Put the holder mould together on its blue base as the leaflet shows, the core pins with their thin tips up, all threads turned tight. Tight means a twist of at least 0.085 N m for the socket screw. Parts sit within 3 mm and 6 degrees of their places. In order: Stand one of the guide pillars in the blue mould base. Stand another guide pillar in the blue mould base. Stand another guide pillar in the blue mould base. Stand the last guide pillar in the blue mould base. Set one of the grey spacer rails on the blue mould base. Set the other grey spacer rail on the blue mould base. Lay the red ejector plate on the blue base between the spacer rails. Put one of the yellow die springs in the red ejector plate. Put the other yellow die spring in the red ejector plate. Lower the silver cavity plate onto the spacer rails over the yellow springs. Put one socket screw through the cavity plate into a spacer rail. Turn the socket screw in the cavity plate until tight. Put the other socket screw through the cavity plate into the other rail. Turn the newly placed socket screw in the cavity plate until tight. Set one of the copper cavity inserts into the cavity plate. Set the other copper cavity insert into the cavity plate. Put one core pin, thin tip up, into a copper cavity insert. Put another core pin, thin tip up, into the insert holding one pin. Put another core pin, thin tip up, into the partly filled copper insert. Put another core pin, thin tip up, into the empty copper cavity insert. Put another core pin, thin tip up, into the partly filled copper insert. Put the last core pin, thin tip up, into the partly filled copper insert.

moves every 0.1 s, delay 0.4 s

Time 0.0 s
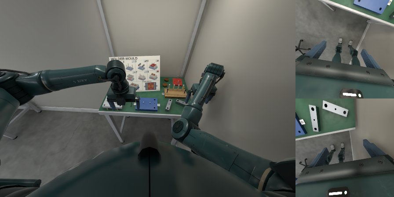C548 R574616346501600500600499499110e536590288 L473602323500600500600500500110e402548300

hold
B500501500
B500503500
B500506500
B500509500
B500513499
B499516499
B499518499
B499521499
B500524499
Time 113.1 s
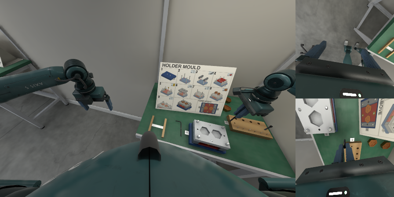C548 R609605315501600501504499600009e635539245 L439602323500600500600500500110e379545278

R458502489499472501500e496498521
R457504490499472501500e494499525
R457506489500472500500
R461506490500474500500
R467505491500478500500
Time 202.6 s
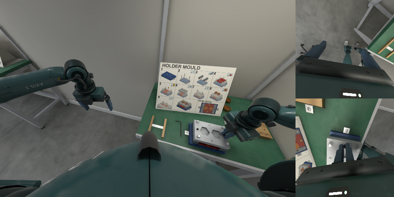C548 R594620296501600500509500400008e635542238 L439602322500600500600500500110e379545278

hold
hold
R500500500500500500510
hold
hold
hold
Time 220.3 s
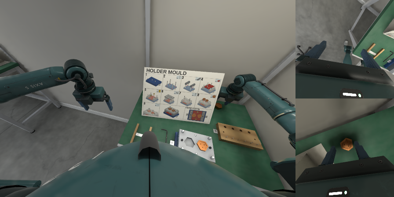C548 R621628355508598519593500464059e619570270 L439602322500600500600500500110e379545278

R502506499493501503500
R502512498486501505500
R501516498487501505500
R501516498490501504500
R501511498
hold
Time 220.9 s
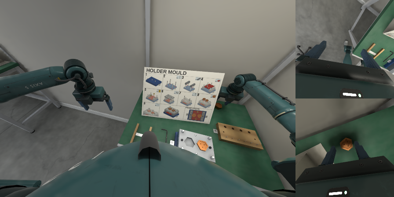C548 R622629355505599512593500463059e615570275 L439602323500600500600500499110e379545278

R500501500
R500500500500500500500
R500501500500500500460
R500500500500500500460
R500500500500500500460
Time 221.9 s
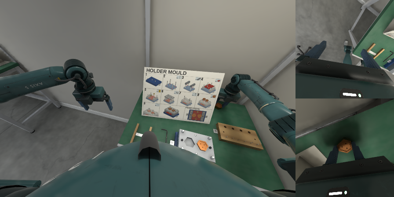C548 R622635354500600500593500463042e610571281 L439602323500600500600500500110e379545278

R500500500
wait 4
R500483500
R500465500
R500454500
R500451500
R500450500
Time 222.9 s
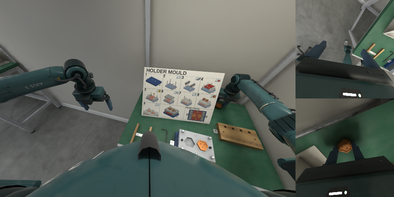C548 R622635354500600500593500463042e610571281 L439602323500600500600500500110e379545278

R499450500
R497450498
R494453494
R485460485
R477469476e516489482
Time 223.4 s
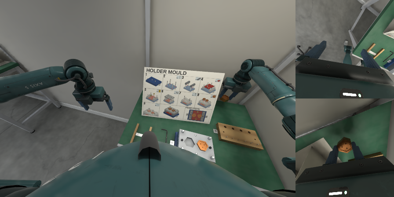C548 R622610354500600500593500463042e615562280 L439602322500600500600500500110e379545278

R470480470e520486476
R468491468e518488476
R473502474
R482509483
R492508492
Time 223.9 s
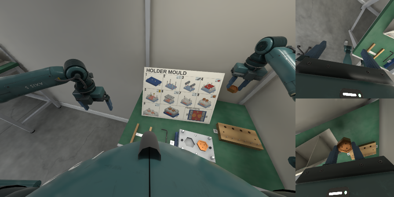C548 R614589347501600501593499462042e622555274 L439602322500600500600500500110e379545278

hold
R499500500
hold
hold
B497505500
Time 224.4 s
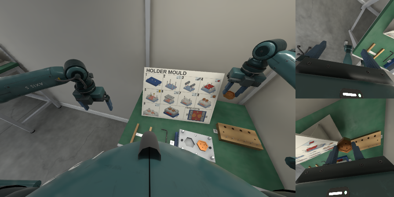C548 R604591337500600500593500462042e625555268 L439602322500600500600500499110e379545278

B492512500
R499498499 B486521501
B482527501
B480530501
B480530501
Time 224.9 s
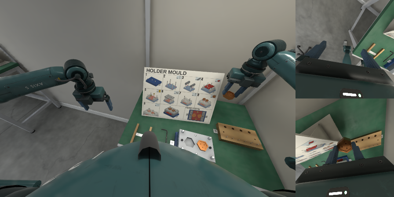C548 R604591337500600500593500462042e624555267 L439602322500600500600500500110e377545277

B482528502
B485523501
B490516501
B495507500
hold
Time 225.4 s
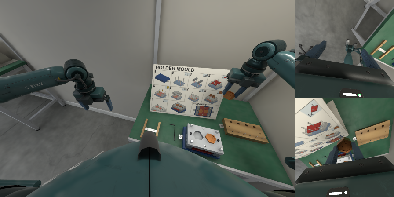C548 R604591337500600500593500463042e624555267 L439602323500600500600500500110e377545277

hold
hold
hold
R490505490500512500500
R481511481500524500500
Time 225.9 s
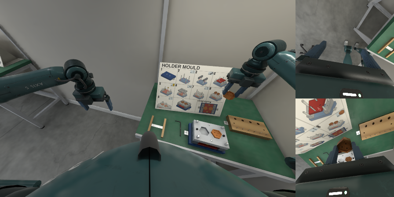C548 R604591337500600500593500462042e625555268 L439602322500600500600500499110e379545278

R476515476500529500500
R474515475500530500500
R474515475500531500500
R475514475500531501500
R475515474500532501500
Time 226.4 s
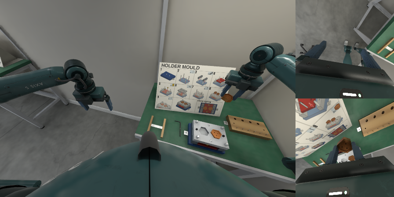C548 R599594332501600500582500443042e627556263 L439602322500600500600500500110e379545278

R475515475500532500500
R474515475499531500500
R474515475499531500500
R475515475500531500500
R476515476500530500500
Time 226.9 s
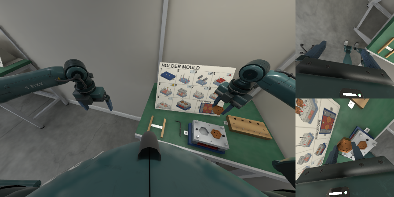C548 R585602318500600501537501407042e629559257 L439602323500600500600500500110e379545278

R481517482500524500500
R487519488500516500500
R493513494500508500500
R498504498
hold
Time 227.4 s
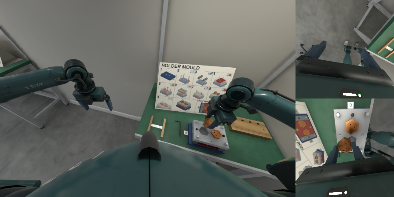C548 R572611305501600500483500401042e628564256 L439602323500600500600500500110e379545278

hold
hold
hold
R501499501
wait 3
R500499499501500502500
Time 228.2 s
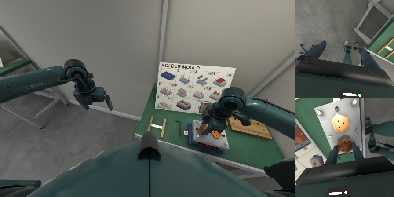C548 R570615303501600500473500404042e627565255 L439602322500600500600500500110e379545278

R500500498502501506500
R500502498501501507500
R500504499
R500504500
R500503500e501497500
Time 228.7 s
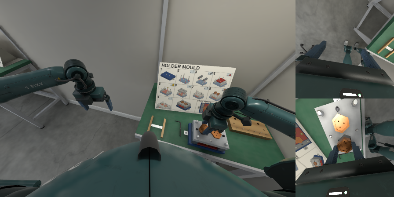C548 R570615303497600502472501404042e628564253 L439602322500600500600500500110e379545278

R501501501
R503500501
R503500500
R502501499
hold
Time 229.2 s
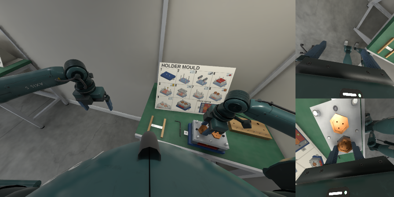C548 R570618303494600502472500404042e629562252 L439602323500600500600500500110e379545278

R500501498
R500501497500500499500
hold
R499501499499500498500
R499501500498500497500
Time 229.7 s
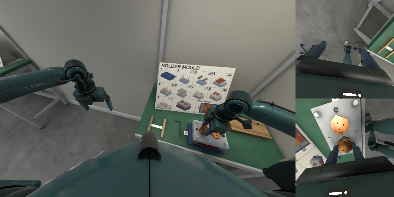C548 R571618303494600502472500404042e630561251 L439602323500600500600500500110e379545278

R499503500498500496500
R498505501499500496500
R498507501499500497500
R499510500
R500500501
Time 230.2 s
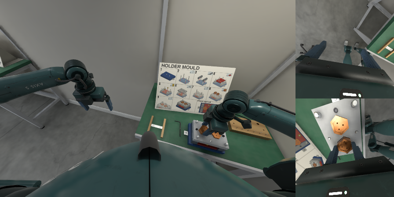C548 R571618303498600501472501404042e629563253 L439602323500600500600500500110e379545278

hold
hold
hold
hold
R500499500
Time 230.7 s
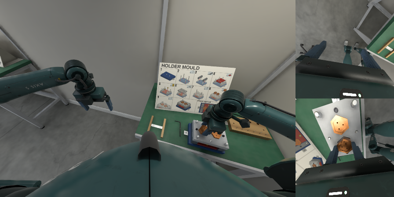C548 R570618303501600500472500404042e627565254 L439602322500600500600500499110e379545278

hold
R499500500
R499501500
R500502500
R500503500
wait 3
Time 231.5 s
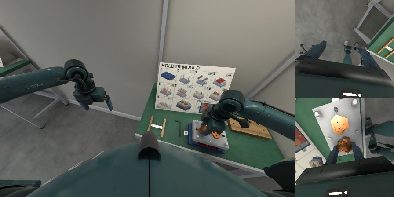C548 R570618303501600501472501404042e627565255 L439602323500600500600500500110e379545278

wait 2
R501502500
R500502499
hold
R499503499
R499503500
hold
R498503500
R499502501
R500503502
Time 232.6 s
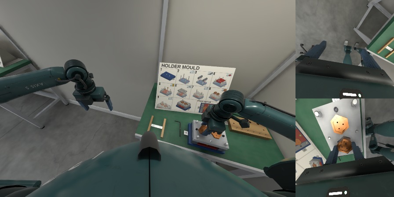C548 R570618303501600501472501404042e627565255 L439602323500600500600500500110e379545278

hold
R501502501
R502502501
R503502501
hold
R503503500
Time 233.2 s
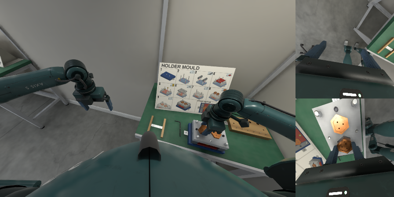C548 R570618303501600500472501404042e627565255 L439602323500600500600500499110e379545278

R503503499
R504503499
R502502498
R500503498
hold
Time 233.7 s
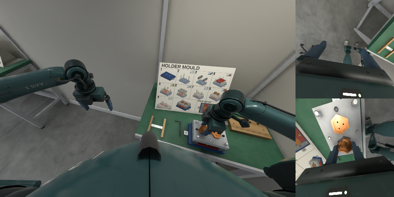C548 R571618303500600501472501404042e628565254 L439602323500600500600500500110e379545278

R497503498
R496503498
R496503499
R495502499
R495503499
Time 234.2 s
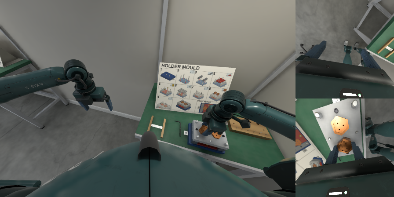C548 R571618303501600501472501404042e628565254 L439602323500600500600500500110e379545278

R496503499
R498503500
R498502500
R498502501
R499502502
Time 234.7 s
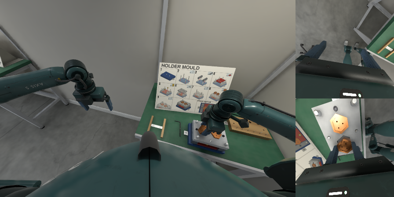C548 R570618303501600501472501404042e627566255 L439602323500600500600500500110e379545278

R500502502
R501502503
R502502504
R502503504
R503502504
R505502504
hold
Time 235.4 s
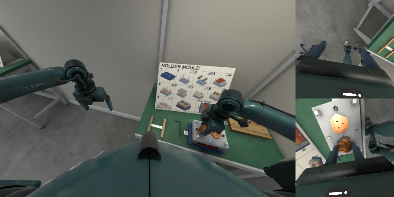C548 R570618303501600500472500404042e627566255 L439602323500600500600500499110e379545278

R506502504
R506502503
R505503502501500499500
R502502501
R501502500
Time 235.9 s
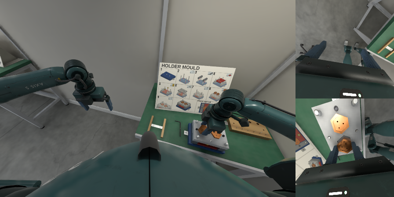C548 R570618303499600499472499404042e628565255 L439602323500600500600500499110e379545278

R500502499500499499500
R500503498500499499500
hold
hold
hold
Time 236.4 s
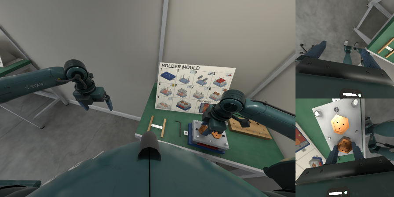C548 R570618303500600500473500404042e628565254 L439602323500600500600500500110e379545278

R500503499499501500500
hold
hold
R500502499
hold
R500503498
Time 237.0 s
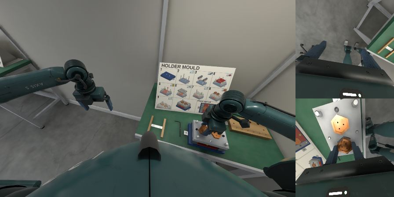C548 R570618303500600501473501404042e628565254 L439602323500600500600500500110e379545278

R501503498
R501503497
R500503496
R500503496
R500503495
hold
R499503493
R498503492
hold
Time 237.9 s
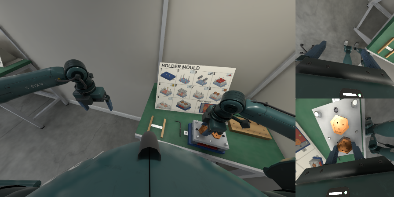C548 R571618302500600501472501404042e628564253 L439602322500600500600500500110e379545278

R498503494
R498504496498499500500
R499504498499499500500
R499502500
R500501501499499500500
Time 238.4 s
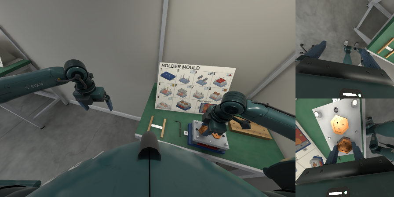C548 R570618302501600503472503404042e628564253 L439602322500600500600500500110e379545278

R501500502500499500500
R501501502
R501502501
hold
R497502503
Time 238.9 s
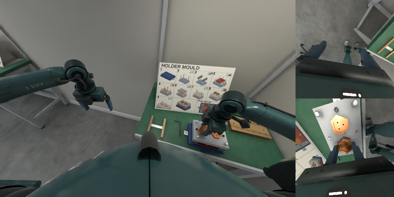C548 R570618303501600502474502403042e628565254 L439602323500600500600500500110e379545278

R496502505
R497502505
R499502506
R499502507
hold
R500502505501500501500
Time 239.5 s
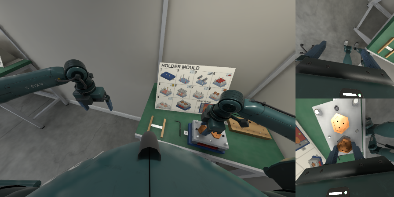C548 R570618303501600501474501403042e627566255 L439602323500600500600500500110e379545278

R501502502501500500500
R501502501500500500500
R501502501499500499500
R501501500
R501500499500501500500
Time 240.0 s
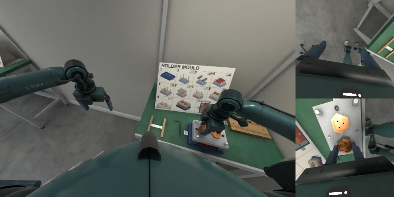C548 R570618303501600500474500403042e627566256 L439602323500600500600500500110e379545278

R501499499
hold
R500501499
R500502499
R500503499
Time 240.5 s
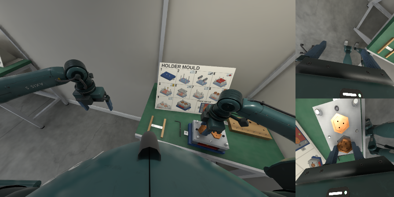C548 R570618303502600500473500404042e627566255 L439602322500600500600500499110e379545278

R500503495
hold
R500503499
R499503500498500499500
hold
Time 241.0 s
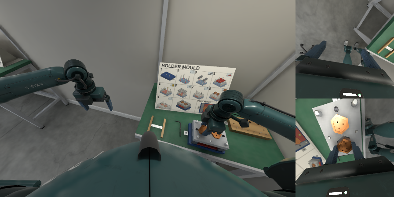C548 R570618303502600500473501404042e627566255 L439602323500600500600500499110e379545278

R500503499499501500500
hold
R499503499
R499503498
hold
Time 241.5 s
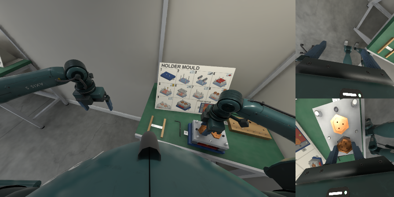C548 R570618303502600500473501404042e627566255 L439602323500600500600500500110e379545278

R499502498
hold
R499503498
R500503498
R500503499
hold
R501502500
R502503500
R503503500
R504502500
R504503500
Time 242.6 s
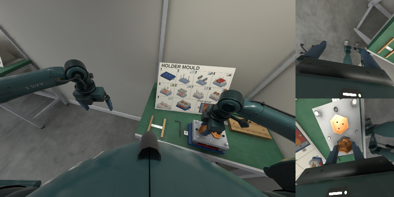C548 R570618303502600500472501404042e627566255 L439602323500600500600500500110e379545278

R504503500
hold
hold
R503502500
R504502499
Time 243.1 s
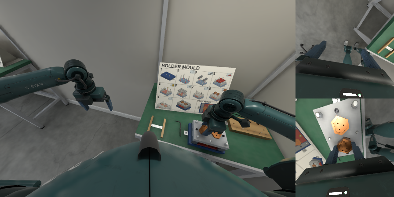C548 R571618303501600500472500404042e628565254 L439602323500600500600500500110e379545278

R502502499
R501501500
R501502501
R501502501500500500500
R501502500
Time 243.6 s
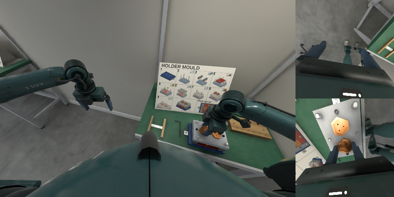C548 R572618302501600500472500404042e628565254 L439602322500600500600500500110e379545278

R500502500
R500502500500499500500
R500503500
R500503500501500501500
R500503501
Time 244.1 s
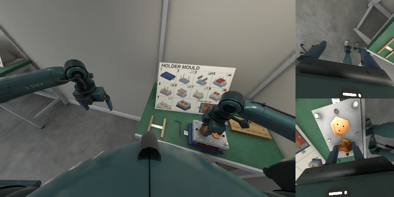C548 R571620302501600500472500404042e628565254 L439602323500600500600500499110e379545278

R500504501
R500505500500500500500
hold
hold
R500504500499500499500
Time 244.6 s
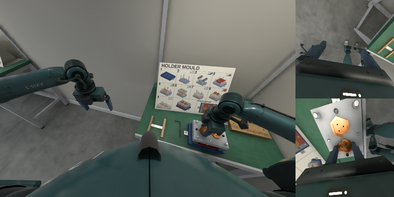C548 R571621303501600500473500404042e628566254 L439602323500600500600500500110e379545278

hold
hold
R500500500
hold
hold
hold
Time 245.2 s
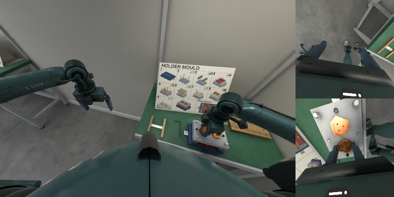C548 R571621303501600500473500404042e627566254 L439602323500600500600500500110e379545278

hold
R500500500500500500510
R500500500500500500508
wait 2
R502497501
R507486502500498500500
